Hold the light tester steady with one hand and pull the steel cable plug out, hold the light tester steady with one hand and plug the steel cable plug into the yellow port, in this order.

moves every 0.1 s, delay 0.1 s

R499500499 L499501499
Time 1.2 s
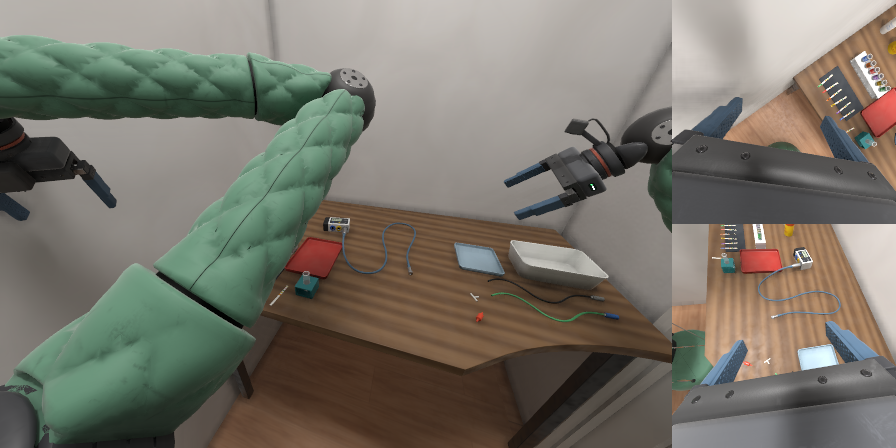C529 R600550371439568541532473591110e664603267 L378543344483591538591500541110e502502369

R494501502504497498500 L503502504501502499500
R487503508511493494500 L509504512502505498500
R477507516520488487500 L518507525503510497500
R468511523529482480500 L526511537505515496500
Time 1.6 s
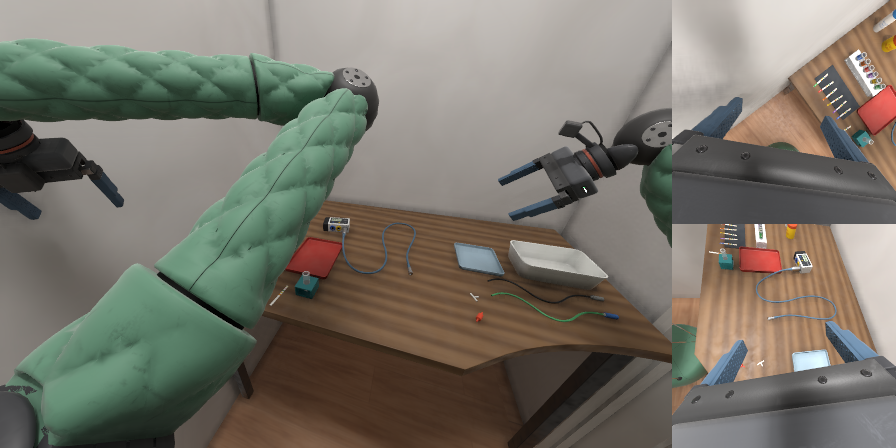C529 R597551373440567544524463590110e664604268 L380544348486590540593498537110e504501368

R462512526533478474500 L532513544506518496500
R460512527534476471500 L535514546506518496500
R463511525532477469500 L535514546506519496500
R464513524529477467500 L535515545506519496500
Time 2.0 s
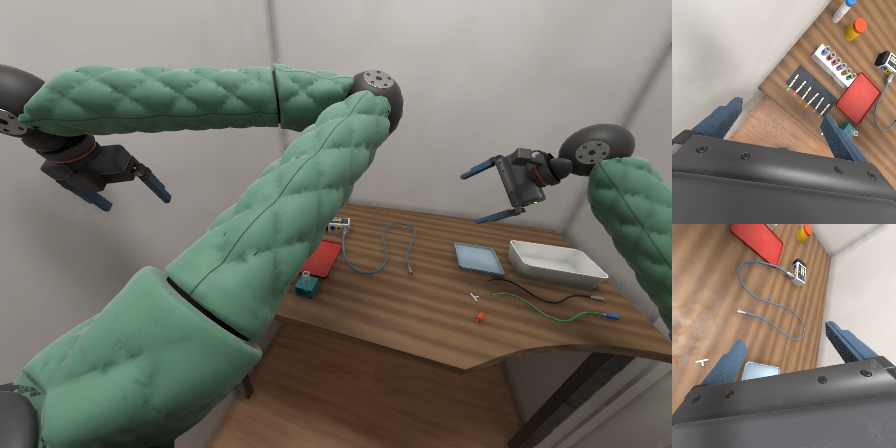C529 R582555384449565557478426564110e658606275 L394549365502588548599491513110e514503363

R466513523527476465500 L535515544506519496500
R467513522525476465500 L535516543506519496500
R468513521523476464500 L536517544506519497500e516491483
R468514521522475463500 L536518544507519497500e512482481
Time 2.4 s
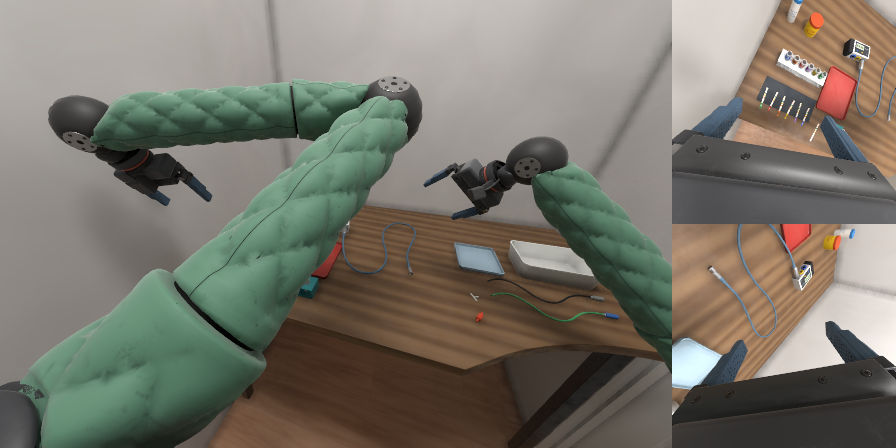C529 R568561394460564566427435520110e655603282 L408556384520583552598486485110e521505359

R471513519519475462500 L536516542507519497500e506474480
R471515519518475461500 L536518541506519498500e502480485
R472514518516475461500 L536518541506519498500e498478487
R474515517514474462500 L535518540505519498500e494483493
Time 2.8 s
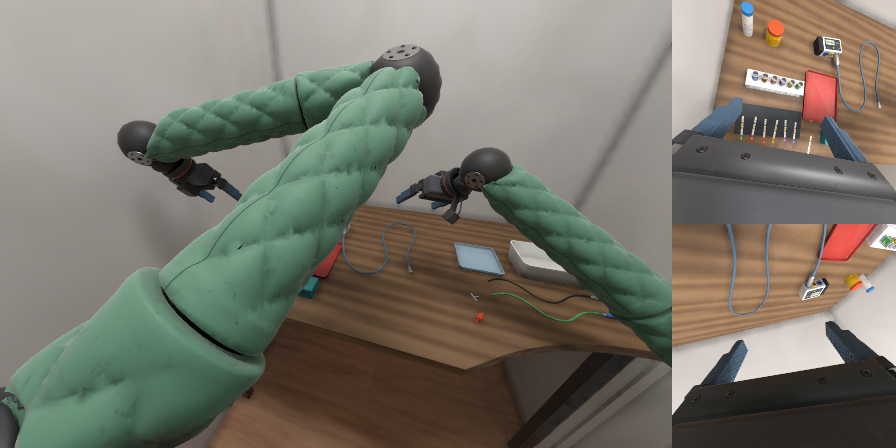C529 R556567402471565571404483476110e653594289 L424563401537578551590485458110e524496352

R473515517512474461500 L535518539505519498500e493490499
R474516517511473460460 L535520539505519499474e489490501
R475515516510473461460 L534521537506519499500e489495505
R475516516509472461460 L535521537506520499500e489500508
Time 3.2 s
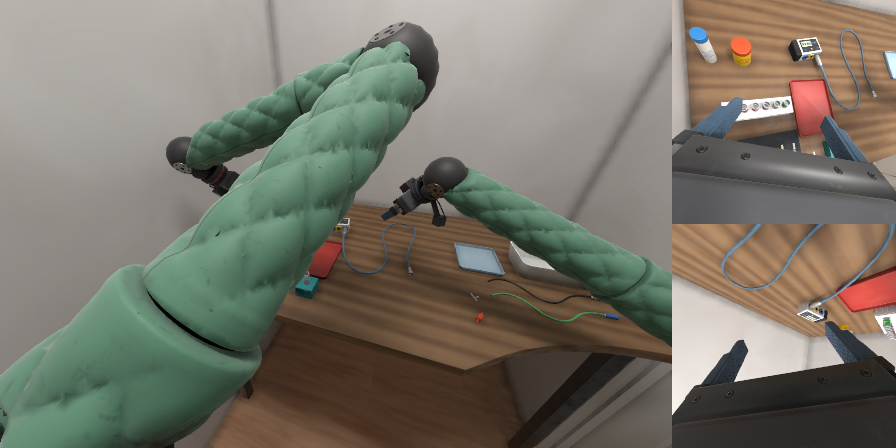C529 R546574410481566573426539445098e649582296 L438571417551574544575487435100e521491350

R475517517508472460460 L535522536505520499500e484497510
R475517517507472460471 L534522536504519499500e484500512
R475517515505472461500 L533522534505519499500e489511516
R476518516504471461500 L534524533504520499500
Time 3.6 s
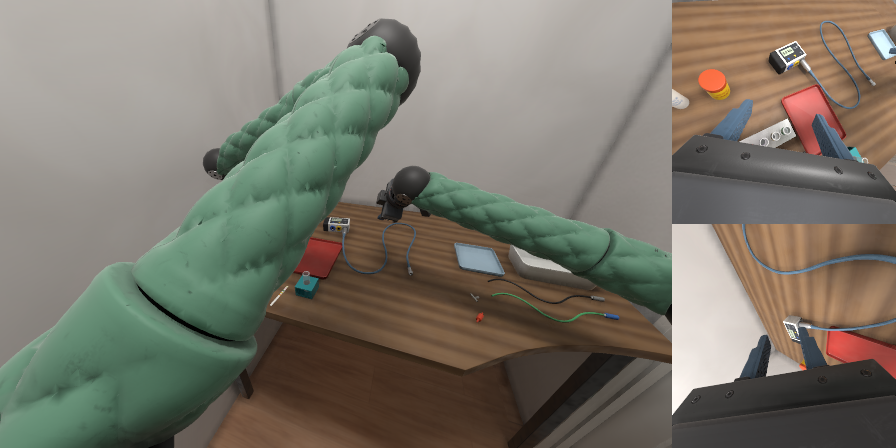C529 R537580416488567574476570433040e643567304 L451579431562571534557490418084e515489353

R477520517503471460500 L534524533504520499500
R477520517503472461500 L532524531504519499500
R475521517502471460500e467464521 L532525530504519499500
R476522518501471461500e463464521 L530525528503519499500
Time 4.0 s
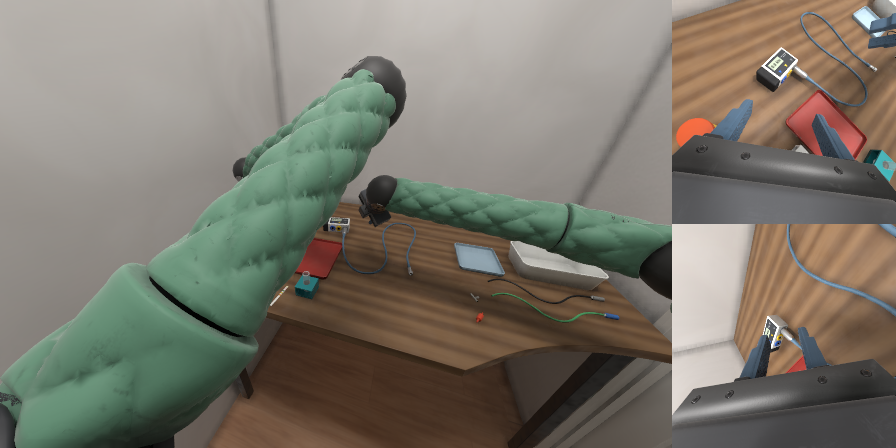C529 R526589425497568574550565443040e633553313 L466590446571568517528495404084e514498360

R474524520500471460500 L531526527503520499500
R473527523500472461500 L529526527503519499500
R474527522500477466500 L526524523503517500500
R477525521500483473500 L522521519502515500500
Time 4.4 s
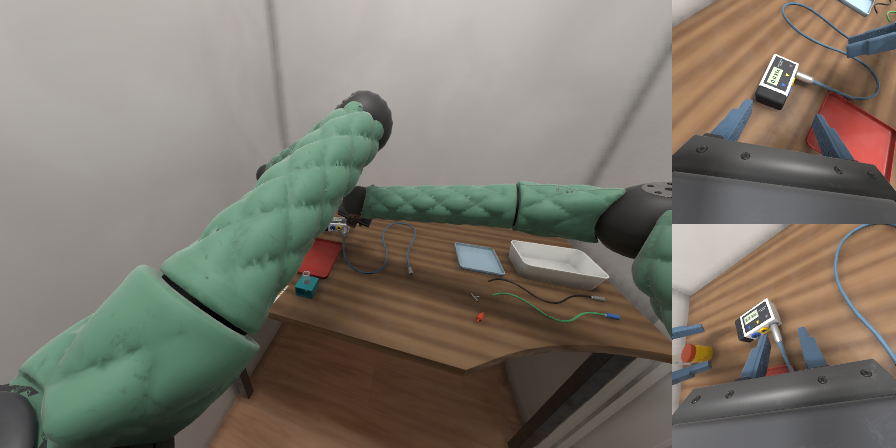C529 R515600434505567574594522473040e616539322 L479601457574567499501498400084e511510368

R483519515500490482500 L516515513502511500500
R489513510500495490500 L511510508501507500500
R495506504500498496500 L507504503501504500500
R498502501 L503501500
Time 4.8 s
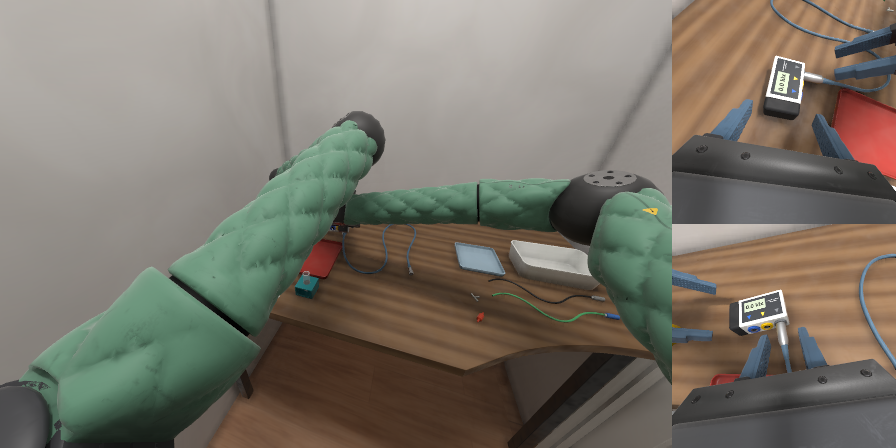C529 R509607440511565575599500486040e602536328 L485607462573568489486499401084e510518372

hold
hold
hold
hold
hold
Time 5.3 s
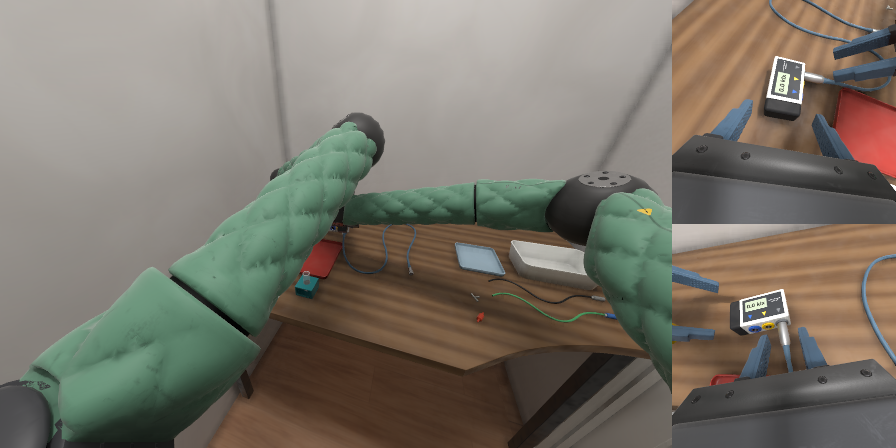C529 R509607440511565575599500486040e601537328 L485607462573568489485500401084e509519372

R502500498 L501499498
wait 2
R500499498 L501499499
hold
R500500499 L501500499
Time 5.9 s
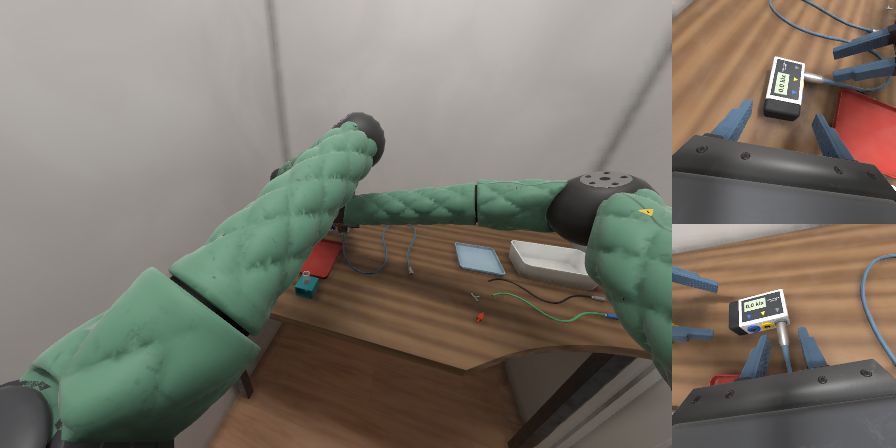C529 R509607440511565575599500486040e601537328 L485607462573568489485500401084e510519372

R500503501 L502504498
R500507503 L505510498500499500500
R499512505500499500500 L509518497
R499516507 L512522497500499500500
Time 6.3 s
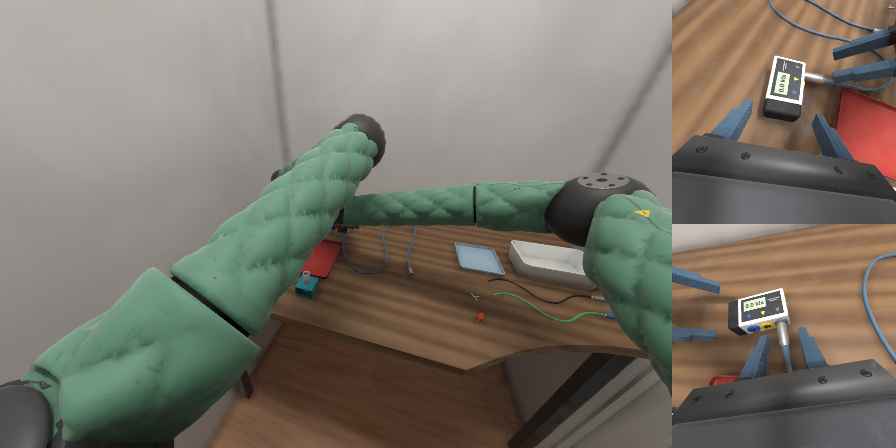C529 R509608441511565575599500486040e601538329 L486609462573568490486500401084e510520372

R499519508 L512522497
R499518508 L510517498
R500514507 L507511498
R501511505 L504506498500500500460
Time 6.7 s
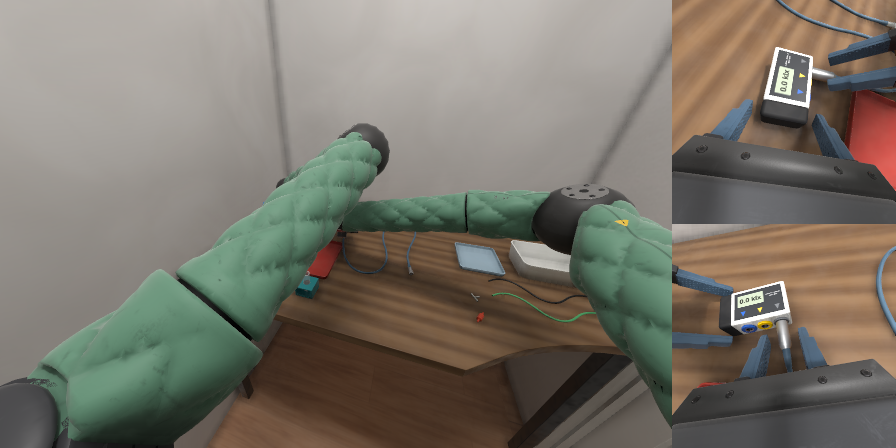C529 R508616444510566575599500487040e598543330 L491617462573567490487500401084e513524372

R502509503500499500500 L502502498500500500460
R501506502 L501501499500500500460
R501502500 L501500499500500500460
Re497499501 L500500499500500500490
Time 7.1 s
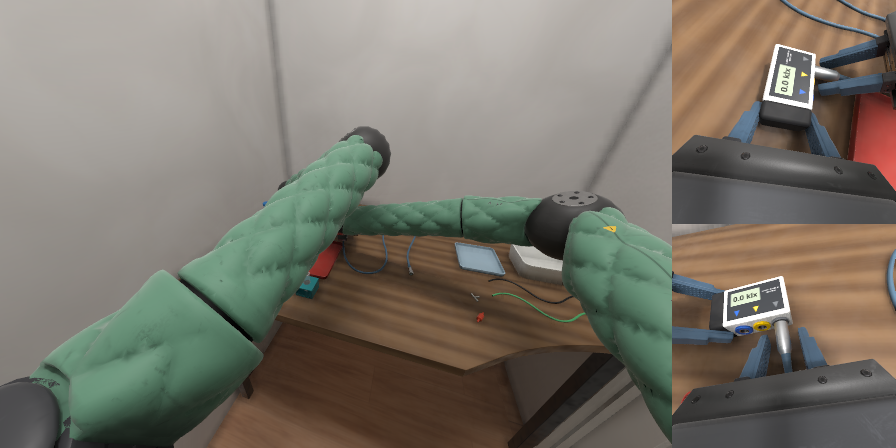C529 R509619446510566575599500487040e597546331 L492619461573567490487500401060e513525372

R501499499501500500460 L500500499500499500490
R500499499 L500500499500499500490
hold
hold
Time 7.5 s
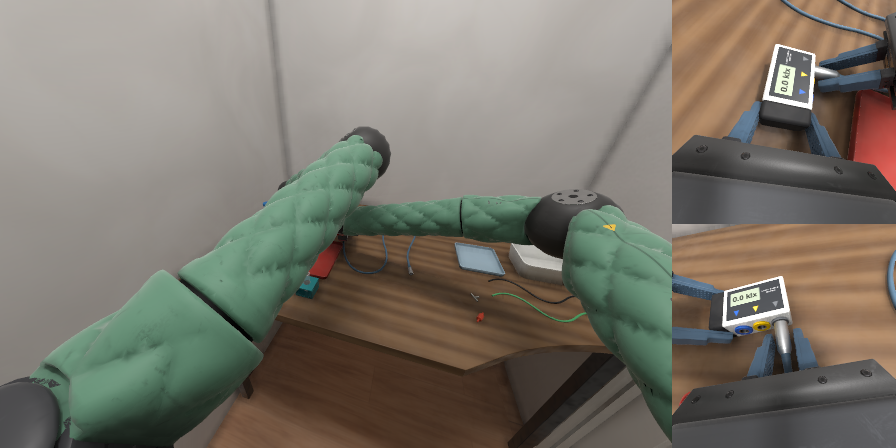C529 R509620447510565575599500487018e597545331 L492619461573567490487500401060e513525372

hold
hold
hold
hold
